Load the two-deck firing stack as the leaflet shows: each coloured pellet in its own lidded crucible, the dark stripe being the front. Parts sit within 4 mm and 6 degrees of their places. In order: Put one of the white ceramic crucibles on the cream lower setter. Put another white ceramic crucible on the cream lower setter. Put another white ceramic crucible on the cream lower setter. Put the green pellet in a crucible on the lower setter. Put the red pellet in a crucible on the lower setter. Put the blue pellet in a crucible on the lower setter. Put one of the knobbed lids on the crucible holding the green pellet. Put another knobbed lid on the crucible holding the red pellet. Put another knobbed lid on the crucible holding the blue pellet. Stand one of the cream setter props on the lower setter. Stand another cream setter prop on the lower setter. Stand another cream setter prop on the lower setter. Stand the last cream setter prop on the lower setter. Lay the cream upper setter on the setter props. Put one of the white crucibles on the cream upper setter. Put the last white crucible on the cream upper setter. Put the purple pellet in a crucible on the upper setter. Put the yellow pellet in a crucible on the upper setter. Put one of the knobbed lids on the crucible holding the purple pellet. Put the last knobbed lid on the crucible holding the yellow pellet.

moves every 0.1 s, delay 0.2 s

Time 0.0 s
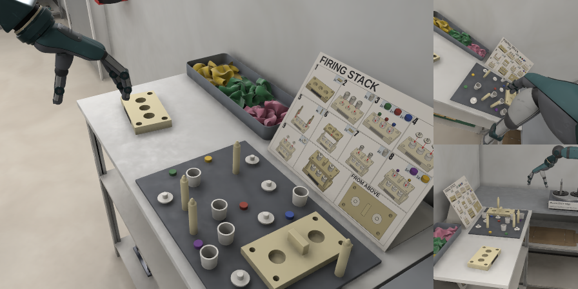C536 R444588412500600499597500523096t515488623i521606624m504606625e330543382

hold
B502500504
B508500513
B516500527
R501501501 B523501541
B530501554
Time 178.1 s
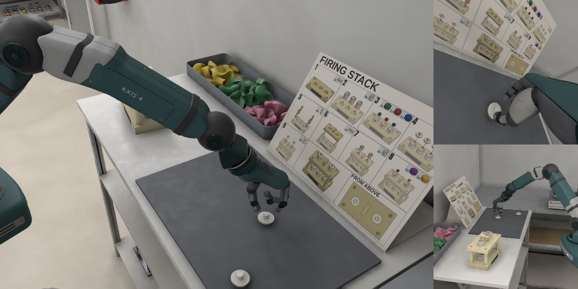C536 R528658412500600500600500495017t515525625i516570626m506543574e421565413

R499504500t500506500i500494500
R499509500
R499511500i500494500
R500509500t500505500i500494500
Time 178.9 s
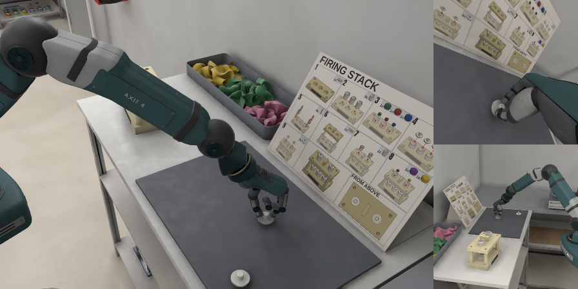C536 R528662412500600500600500495003t515534625i516560626m506543574e422566413

Rt500505498i501494498
R499499501t500509497i501491496m500500497
R495490507500499500500
R490480514500498500500m500500497
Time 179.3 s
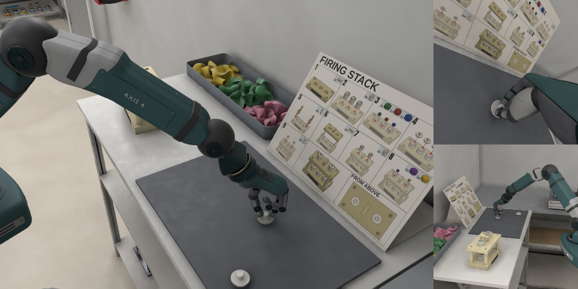C536 R528662412500600500600500495001t515534624i516558626m506543573e422566413

R481477527500495500500t501509498m500500497
R473481539500493500500m500500497
R469484546500492500500
R468485547500491500500m500500497
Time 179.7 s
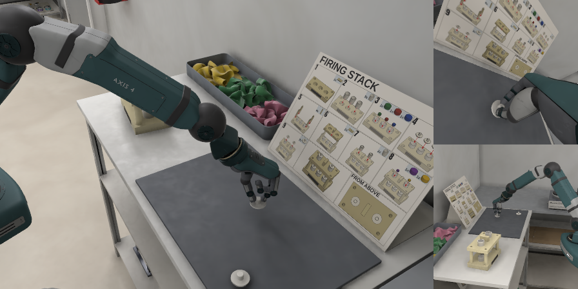C536 R521654422500600500600500502001t515534625i516558625m507544569e414559416

R468486547500491501500
R467486548500490501500
R468486548500490501500t502509497m500500497
R468486549500490500500
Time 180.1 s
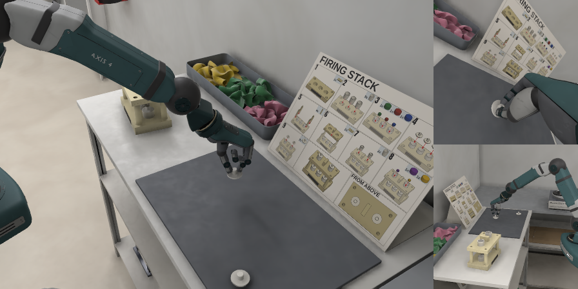C536 R509649438500600500599500513001t515535625i516558625m507544567e406554420

R468486549501490500500
R467486549500489501500m500501498
R467486549500489501500
R467486550500488501500
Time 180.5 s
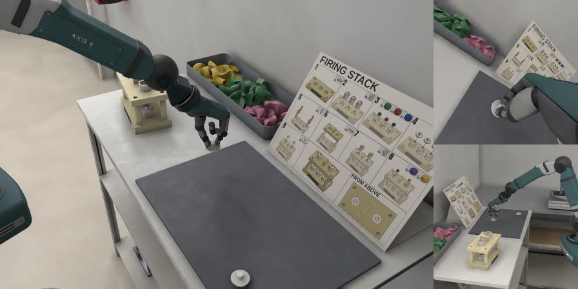C536 R494643459501600500596499530001t515535624i516558625m507544564e393548424

R466486550500488500500
R466485550501488500500
R467486550501488501500
R467486550500488501500
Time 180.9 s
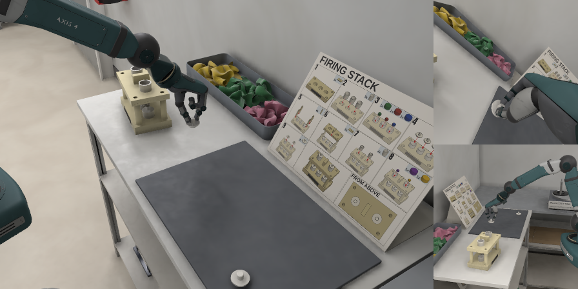C536 R483638476501600500590499543001t515535624i516558625m507545563e387547426

R466486549500488501500
R466485550501488500500
R466485550501488500500
R466486550500488501500
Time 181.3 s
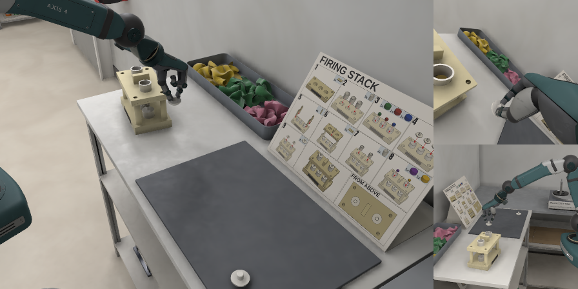C536 R468631497501600500580500560001t515535624i516558625m507545563e381545428

R466486550500488501500
R465486550500488500500
R465486549501488500500
R465488549501489500500
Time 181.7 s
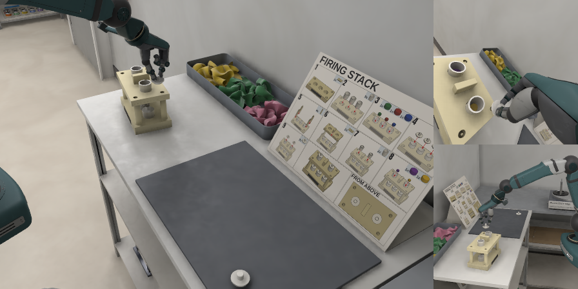C536 R457626514500600499570500571001t515535624i516558625m507545563e380546431

R465493550501489501500
R467500547500490501500
R475509535500493500500
R485515521501496500500
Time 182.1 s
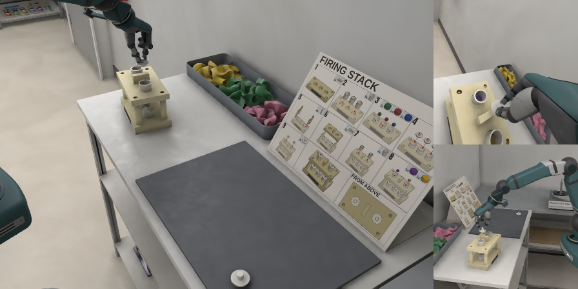C536 R442622535500600499556500583001t515535624i516558625m507545563e380548439

R492512510501498500500
hold
R498501501
hold
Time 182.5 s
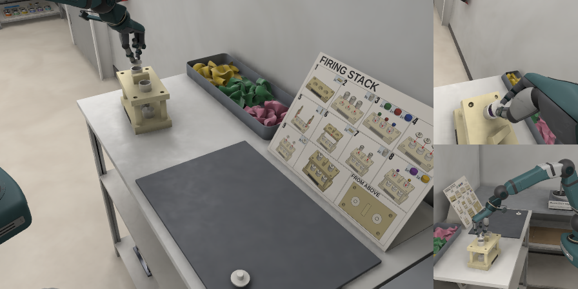C536 R438627541500600500553500585001t515535624i516558625m507545563e381549442

R500500500
hold
R500503500
R501508499
R501511499
